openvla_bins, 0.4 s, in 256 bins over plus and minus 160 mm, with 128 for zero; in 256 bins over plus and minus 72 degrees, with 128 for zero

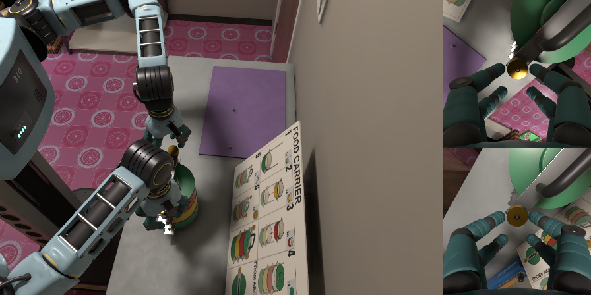R -128 149 760, -1 55 84, 80 -50 33, 30, tips 18 -23 131, 19 23 131, -19 22 131, -19 -22 130. L -136 -9 864, 0 55 84, -80 50 -33, 30, tips 19 23 131, 19 -23 131, -19 -22 131, -19 22 131. Base. Camera 916, 0 -55 -83

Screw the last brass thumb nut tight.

128 128 128 128 128 128 54 128 131 128 128 124 128 128 124 128 128 132 128 128 128 128 128 128 128 52 128 124 128 128 133 128 128 132 128 128 124 128 128 128 128
